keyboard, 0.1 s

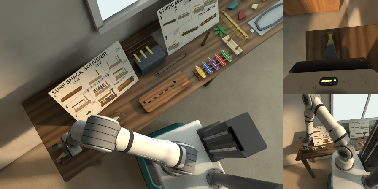R -397 1123 38, -47 82 -33, -58 0 82, 0. Base. Camera 1184, -1 96 30, 100 1 0

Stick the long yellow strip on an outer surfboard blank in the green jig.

-
